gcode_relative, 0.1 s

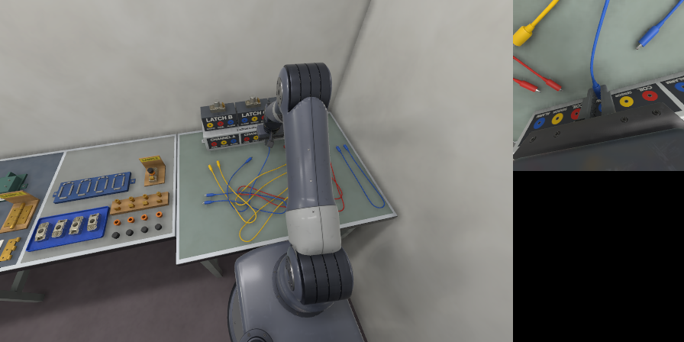R 646 -48 51, 26 1 -97, 0 100 1, 11. Base. Camera 12 139 753, 56 -12 -82, -20 -98 0

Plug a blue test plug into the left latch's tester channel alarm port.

G91 G1 X5.4 Y0.3 Z1.0 A0.0 B0.0 C0.0 S0.0
